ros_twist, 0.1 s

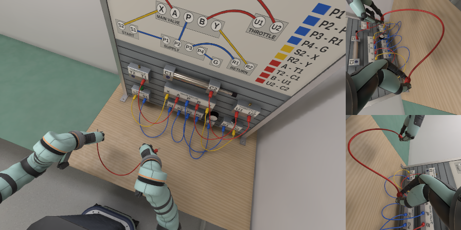R 520 -178 183, 39 -25 -88, 57 82 2, 1, tips 12 31 105, 13 52 106, 6 37 53. L 510 71 154, 39 40 -83, -57 81 12, 2, tips 12 -30 104, 15 -50 106, 6 -38 53. Base. Camera 349 -246 809, 50 8 -86, 33 -94 11

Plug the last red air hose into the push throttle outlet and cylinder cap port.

right_twist: {linear: {x: -0.053, y: -0.007, z: 0.199}, angular: {x: 0.04, y: -0.10, z: 0.90}}
right_gripper: {position: 0.000}
right_thumb: {thumb_x: 0.000, thumb_y: 0.000, thumb_z: 0.000}
right_index: {index_x: 0.000, index_y: 0.000, index_z: 0.000}
right_middle: {middle_x: 0.000, middle_y: 0.000, middle_z: 0.000}
left_twist: {linear: {x: -0.052, y: -0.180, z: 0.139}, angular: {x: -0.06, y: -0.03, z: -0.82}}
left_gripper: {position: 0.000}
left_thumb: {thumb_x: 0.000, thumb_y: 0.000, thumb_z: 0.000}
left_index: {index_x: 0.000, index_y: 0.000, index_z: 0.000}
left_middle: {middle_x: 0.000, middle_y: 0.000, middle_z: 0.000}
cmd_vel: {linear: {x: 0.000, y: 0.000}, angular: {z: 0.00}}
